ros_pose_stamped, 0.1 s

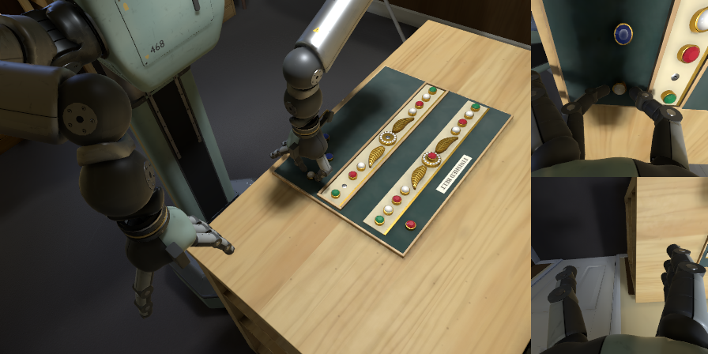R 510 -328 263, 0 0 -100, 0 100 0, 126, tips 0 -75 145, 23 74 147, 0 74 147, -23 74 147. L 412 70 35, 0 0 -100, 100 1 0, 28, tips 0 24 145, 23 -103 129, 0 -22 147, -23 -103 129. Base. Camera 849 -377 822, -51 36 -78, 71 69 -15
right_pose: {position: {x: 0.5103, y: -0.3277, z: 0.2629}, orientation: {x: 0.000, y: -1.000, z: -0.001, w: 0.001}}
right_gripper: {position: 0.1261}
right_thumb: {thumb_x: 0.0000, thumb_y: -0.0753, thumb_z: 0.1451}
right_index: {index_x: 0.0230, index_y: 0.0736, index_z: 0.1467}
right_middle: {middle_x: 0.0000, middle_y: 0.0736, middle_z: 0.1467}
right_ring: {ring_x: -0.0230, ring_y: 0.0736, ring_z: 0.1467}
left_pose: {position: {x: 0.4122, y: 0.0699, z: 0.0352}, orientation: {x: -0.703, y: -0.711, z: -0.003, w: 0.000}}
left_gripper: {position: 0.0282}
left_thumb: {thumb_x: 0.0000, thumb_y: 0.0238, thumb_z: 0.1448}
left_index: {index_x: 0.0230, index_y: -0.1031, index_z: 0.1287}
left_middle: {middle_x: 0.0000, middle_y: -0.0221, middle_z: 0.1467}
left_ring: {ring_x: -0.0230, ring_y: -0.1026, ring_z: 0.1290}
base: {forward: 0.0000, left: 0.0000, turn_left: 0.000}

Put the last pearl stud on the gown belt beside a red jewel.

right_pose: {position: {x: 0.5104, y: -0.3278, z: 0.2627}, orientation: {x: 0.000, y: -1.000, z: 0.000, w: 0.001}}
left_pose: {position: {x: 0.4125, y: 0.0707, z: 0.0263}, orientation: {x: -0.703, y: -0.711, z: -0.003, w: 0.000}}
left_gripper: {position: 0.0086}
left_thumb: {thumb_x: 0.0000, thumb_y: 0.0195, thumb_z: 0.1448}
left_index: {index_x: 0.0230, index_y: -0.1037, index_z: 0.1279}
left_middle: {middle_x: 0.0000, middle_y: -0.0178, middle_z: 0.1467}
left_ring: {ring_x: -0.0230, ring_y: -0.1026, ring_z: 0.1291}
base: {forward: 0.0000, left: -0.0001, turn_left: 0.000}
